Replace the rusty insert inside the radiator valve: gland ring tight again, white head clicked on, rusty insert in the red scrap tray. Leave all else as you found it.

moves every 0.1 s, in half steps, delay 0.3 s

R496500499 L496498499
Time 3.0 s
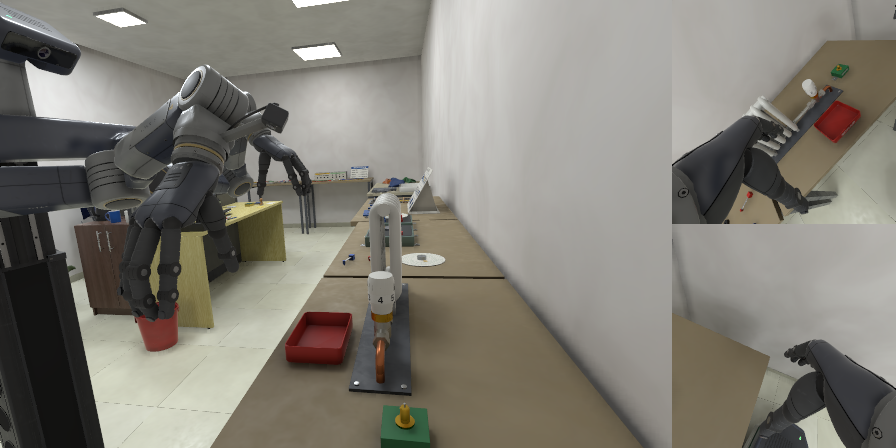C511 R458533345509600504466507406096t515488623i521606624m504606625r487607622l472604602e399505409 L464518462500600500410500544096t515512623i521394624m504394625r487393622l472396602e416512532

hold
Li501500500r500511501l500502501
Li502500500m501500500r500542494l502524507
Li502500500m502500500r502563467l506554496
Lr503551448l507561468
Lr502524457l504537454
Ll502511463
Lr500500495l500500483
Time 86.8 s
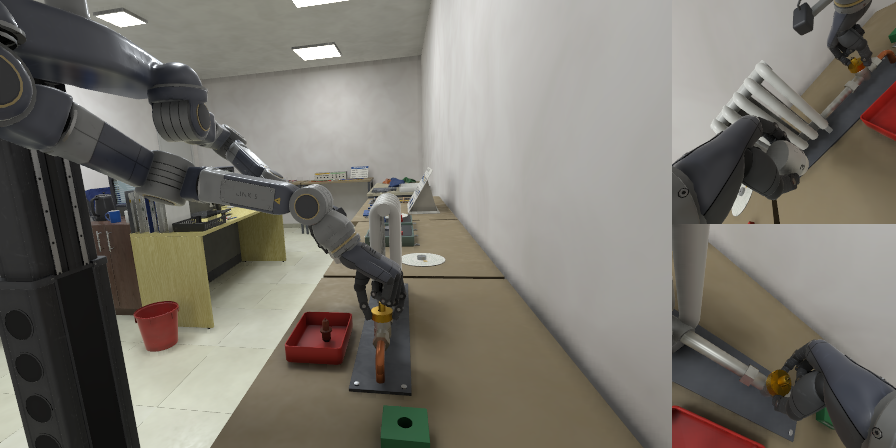C511 R516571401500600500597500475019t510524624i516571625m506545563r490543556l478542551e415506422 L495556470534594502412531536040t516481624i524426625m507426625r490457556l478458551e413484537

Rt511518496i501485497
Rt511516496i501487497
Rt508512498i501491498 Lt504468491i497517496m499514495
Rt503504499i501497499 Lt505459485i497522494m499519493
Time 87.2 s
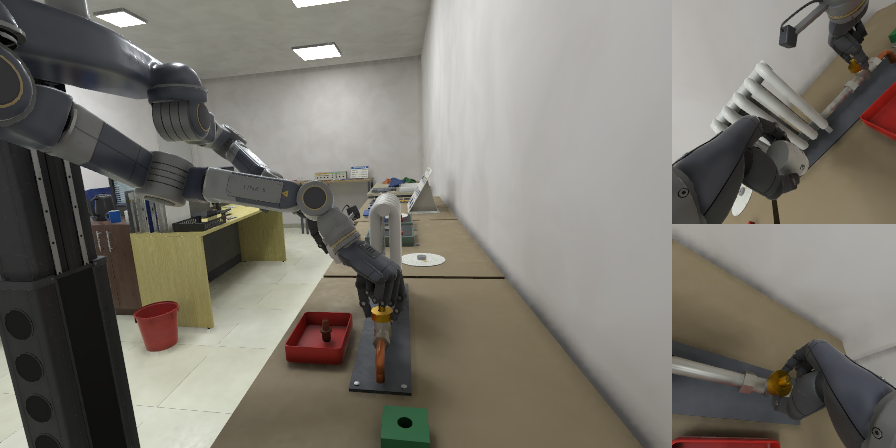C511 R516571402500600500589500454020t512523624i515571625m506545563r490543556l478542551e415506422 L495556470534594502412531536040t516481624i524426625m507426625r490457556l478458551e413484537

Rt500499500i500501500 Lt505458484i497523494m499520493
Rt500498500i500502500
Rt501497500i500503500 Lt504458484
Rt500497500i500504500
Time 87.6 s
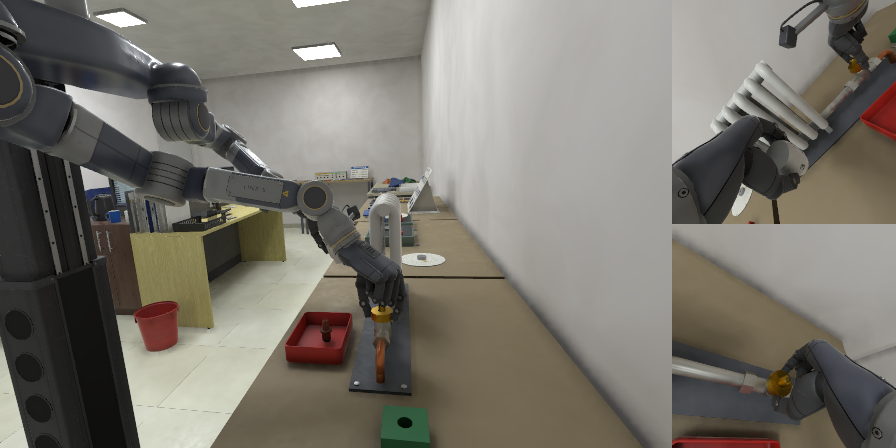C511 R516571402500600500589500454021t511522624i515572625m506545563r490543556l478542551e415506422 L495556470534594502412531536040t516481624i524426625m506427625r490457556l478458551e413484537

Rt502493500i500507500m500499505r500498503l501498502
Rt502494500i500504500m500498507r500497504l501498505
Rt503496500m500498508r500498507l500499504
Rt502499500m500500506l500499503
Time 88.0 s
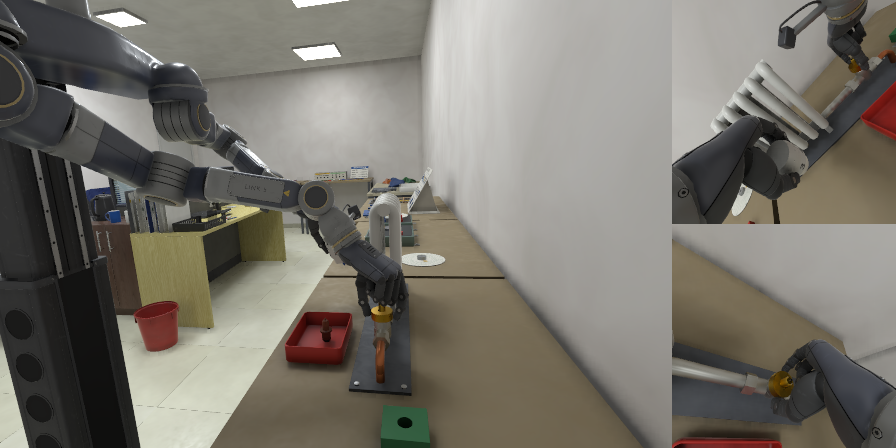C511 R516571402500600500589500454027t512519624i515576625m506545563r490543556l478542551e415506422 L496556470534594502412531536039t517481624i524426625m505427625r490457556l478458551e413484537

Rm500501504r500500504
Rl500500502
R497496497r500500502l500500502 Lt502458484
R497488497m500500501r500500502
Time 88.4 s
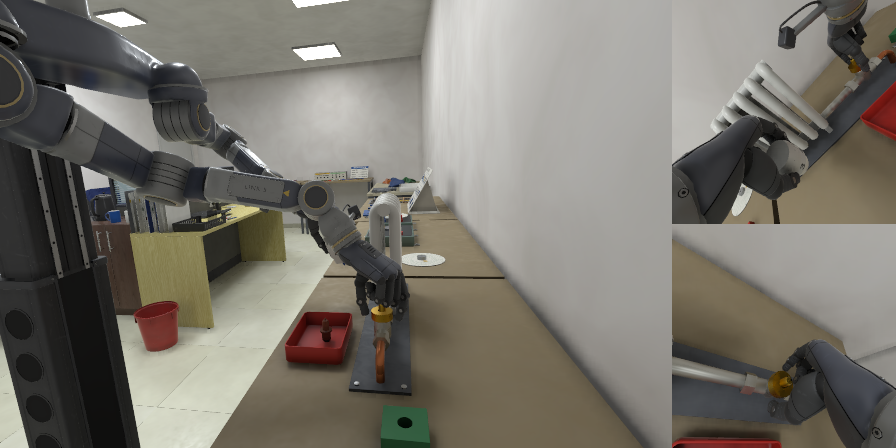C511 R516571402500600500589500454032t515514624i515579625m506543572r490540563l478539556e415506422 L495556470534594502412531536039t517481624i524426625m505427625r490457556l478458551e413484537

R496480499l501500502 L497498497
R495468492499496497500 L495496485499500502500
R490462481500492496500 L495492468499500504500
R480468463500486494500 L493488444500500506500e566502490
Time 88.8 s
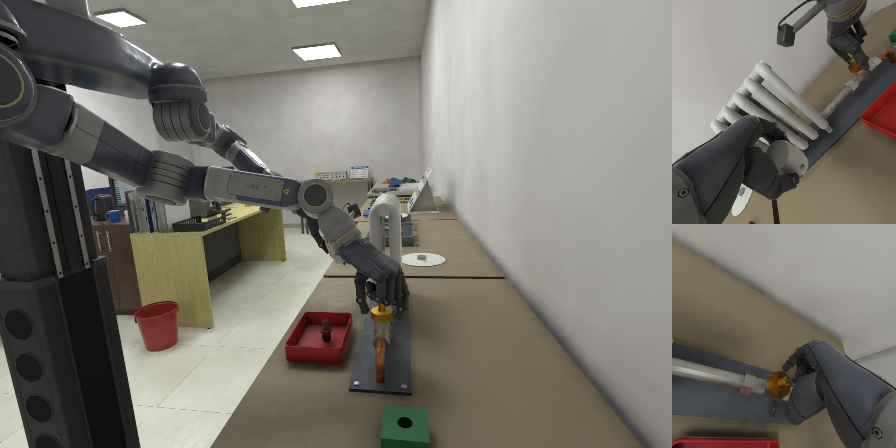C511 R516570402500600500589500454033t515514624i515579625m506544574r490540566l478539558e415506423 L496556470534594502412531536039t515481624i524426625m505427625r490457556l478458551e413484537

R470480444500478489500 L490486419499498508500e589512484
R464490431499474487500 L488482406498498510500
R460494423497470486500 L488482401500498511500
R459494423495468485500 L486482401500498511500e606542446
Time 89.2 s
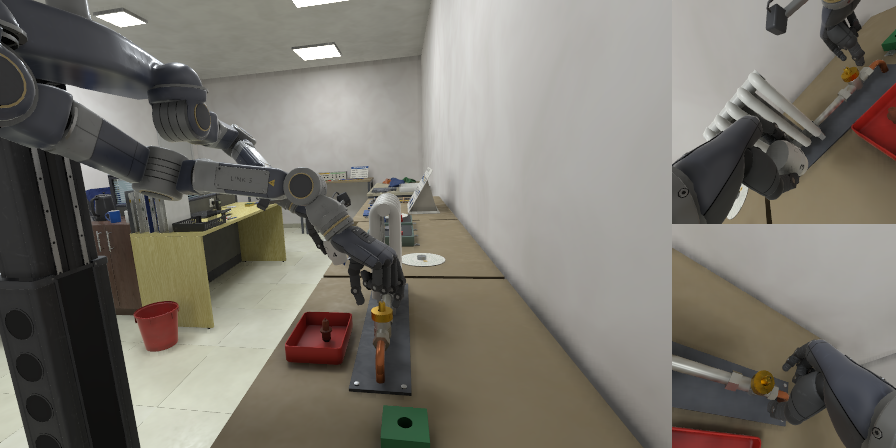C511 R513563396504600500592496462033t515514624i515579625m506544574r490540566l479539559e412504425 L494555461530595502411527535039t515481624i524426626m505427625r490457556l478458551e421485536

R460494425496470483500 L485482403498498510500e599542435
R461494428496470483500 L493484405498498510500e592540426
R463494428496468483500 L504486410500498513500e585532421
R464494431495470485500 L522490419500498513500e572520422
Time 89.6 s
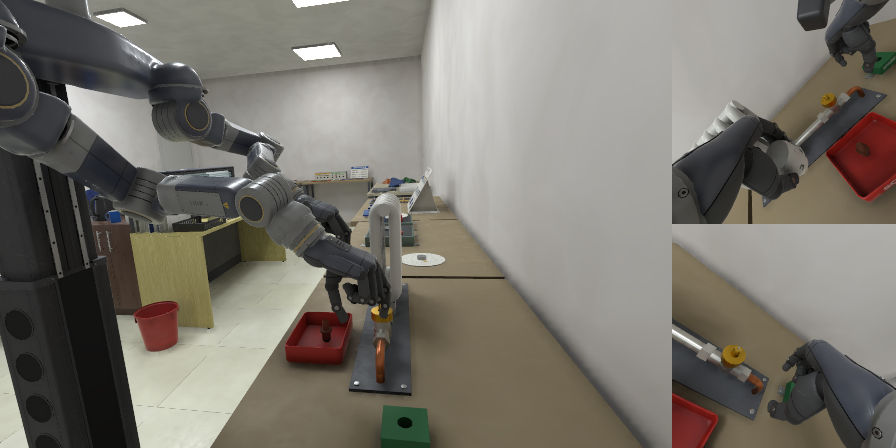C511 R505562380516599499597484483033t515514624i515579625m506544574r490540566l479539559e404514421 L492551440522598501408520534039t515481624i524426626m505427625r490457556l478458551e444492527

R468494437494474487500 L542494428498498510500e558508430
R476496455495482490500 L558498436498498510500e549500437
R483498472498488493500 L569498442498498510500e543494441
R490498488 L570498445498498510500e539492442
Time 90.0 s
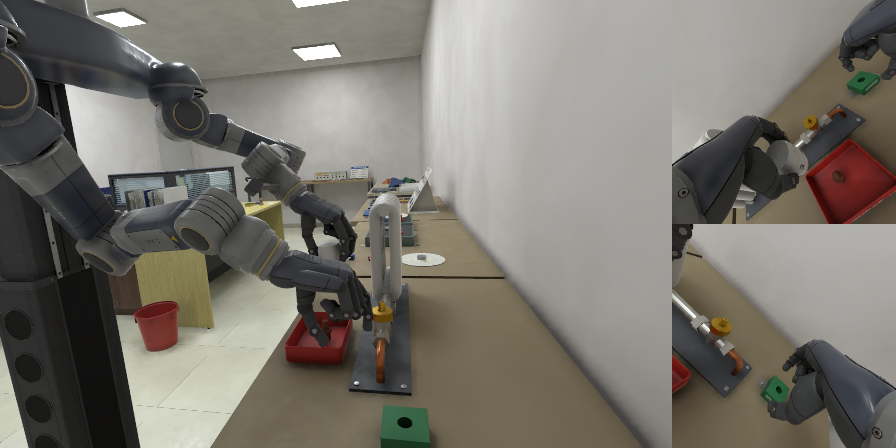C511 R497560364527596499596473507033t515514624i515579625m506544574r490540566l479539559e397533404 L494549421512599501406511532039t515481624i524426626m505427625r490457556l478458551e462499510

L564500449498498510500e534492444
R498500499500500500500 L550504459497498507500e523496455
L534508472499498504500e514498469
L516508487
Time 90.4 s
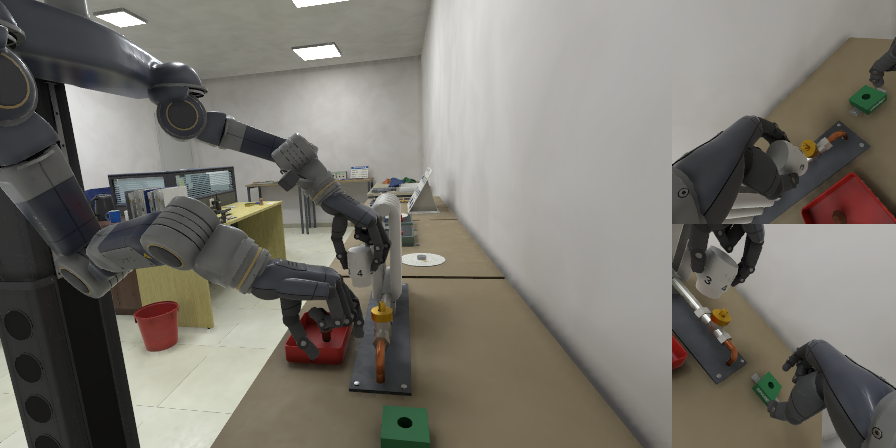C511 R495560359532595500594469515033t515514624i515579625m506544574r490540566l479539559e394539395 L509549408503600501405503530039t515481624i524426626m505427625r490457556l478458551e472498496

L503506497
hold
L497500501
hold
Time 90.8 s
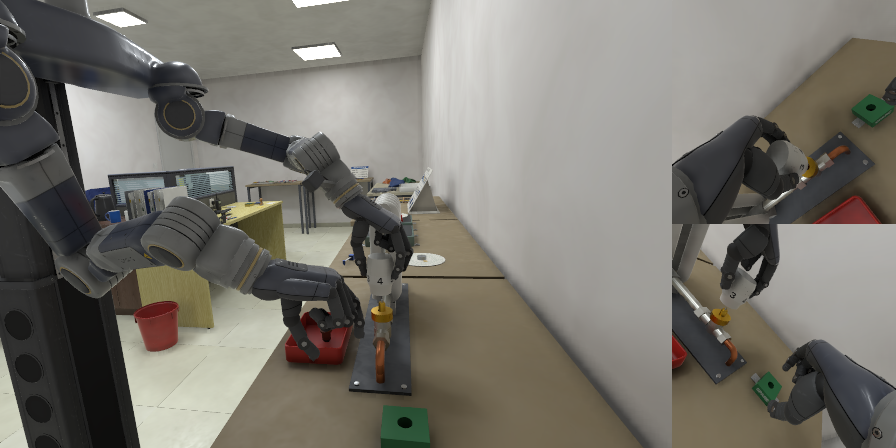C511 R495560359532595500594469515033t515514624i515579625m506544574r490540566l479539559e394539395 L516551402500600500404500529039t515481624i524426626m505427625r490457556l478458551e476498488

hold
hold
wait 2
R495498502
hold
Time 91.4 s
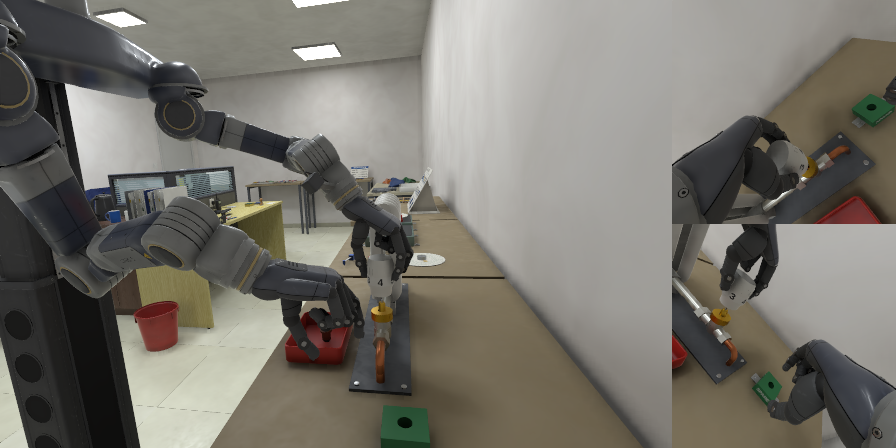C511 R495560359532595500594469515033t515514624i515579625m506544574r490540566l479539559e394539395 L516552402500600500404500529039t515481624i524426626m505427625r490457556l478458551e476498488

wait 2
L498502499
L498506499
L499512497
L499516497
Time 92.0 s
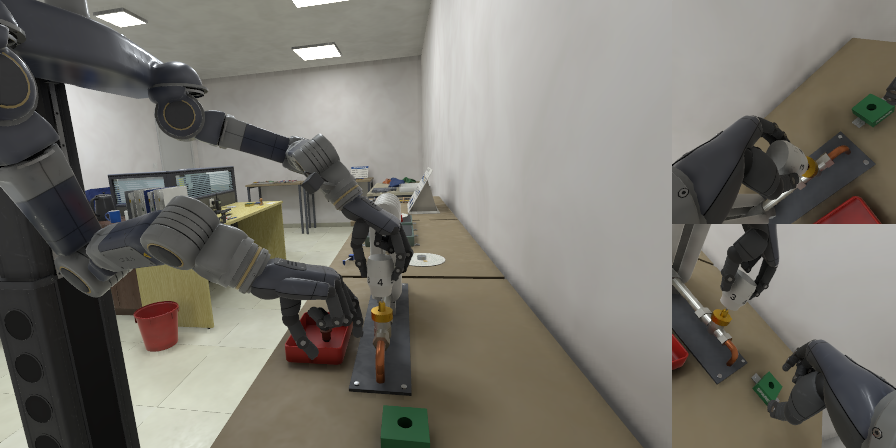C511 R495560359532595500594469515033t515514624i515579625m506544574r490540566l479539559e394539396 L516552402500600500404500529039t515481624i524426626m505427625r490457556l478458551e476498488

L498520499
L498522499
L498520499
L496518499
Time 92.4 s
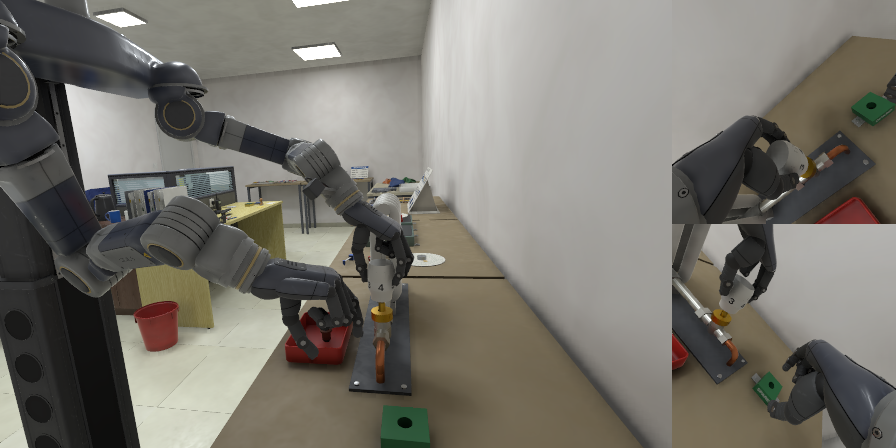C511 R495560359532595500594469515033t515514624i515579625m506544574r490540566l479539559e394539396 L516555402500600500404500529039t515481624i524426626m505427625r490457556l478458551e475500488

L496514500
L498508499e503498499
L498506499
hold
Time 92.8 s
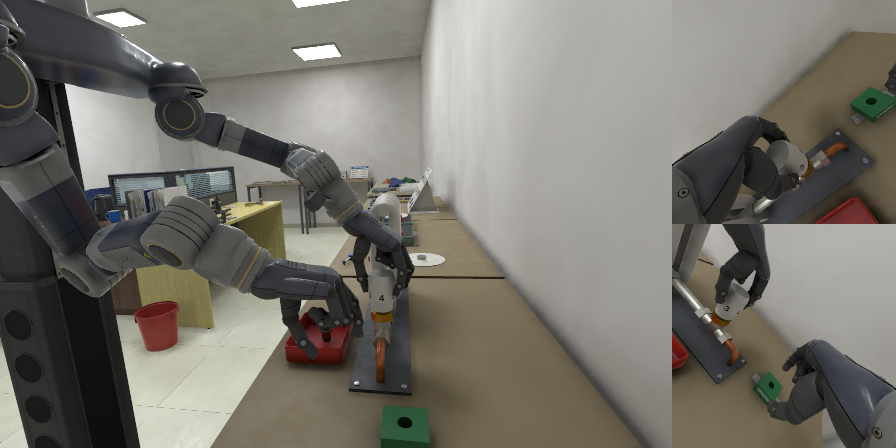C511 R495560359532595500594469515033t515514624i515579625m506544574r490540566l479539559e394539396 L516560402500600500404500529039t515481624i524426626m505427625r490457556l478458551e474502487

hold
L498508499
L498512499
L498518499
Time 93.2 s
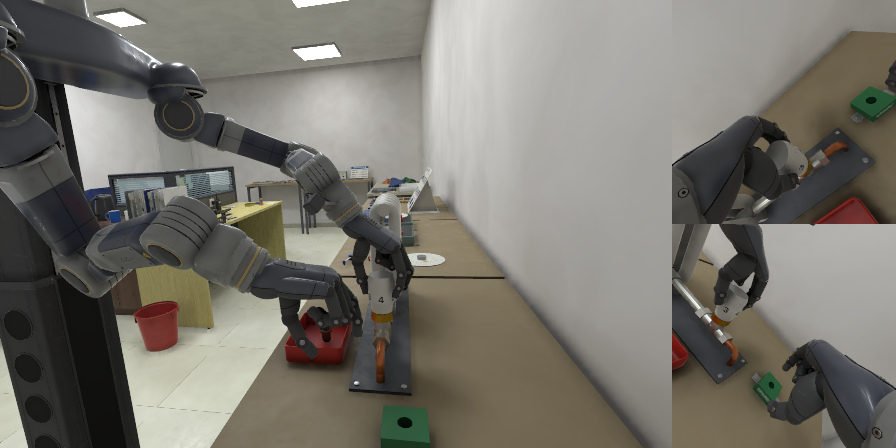C511 R494560359532595500594469515033t515514624i515579625m506544574r490540566l479539559e394539395 L516560402501600500404501529039t514481624i524426625m505427625r490457556l478458551e475502487

L498526499
L498532499
L498538499
L498540499
L498540499
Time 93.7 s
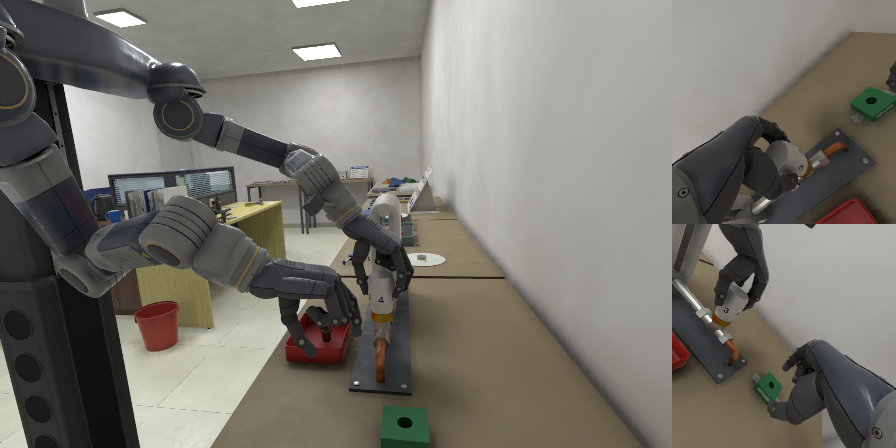C511 R494560359532595500594469515033t515514624i515579625m506544574r490540566l479539559e394539395 L516560402502600499404502529039t514481624i523427625m505427625r490457556l478458551e474503487

hold
hold
L497534501
L496526500
L496514499
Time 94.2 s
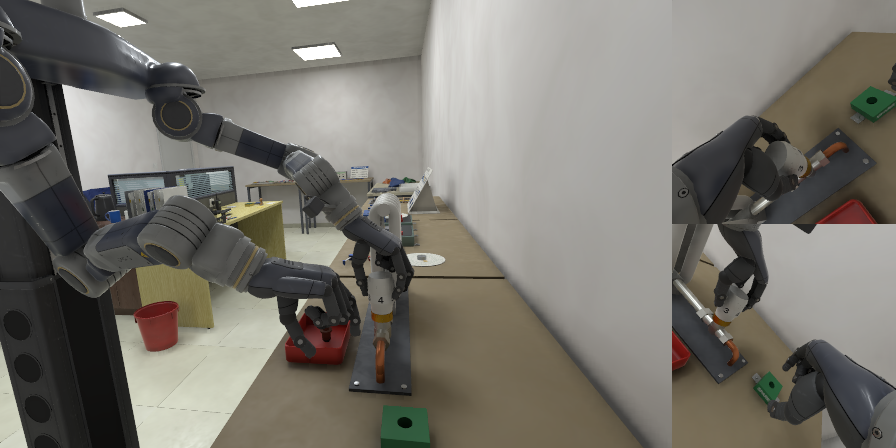C511 R494560359532595499594468515033t515514624i515579625m506544574r490540566l479539559e394539395 L516561402502600499404502529039t513482624i523428625m505428624r490457556l478458551e474503487

L498504499
L496496499
L496492500e504490501
hold
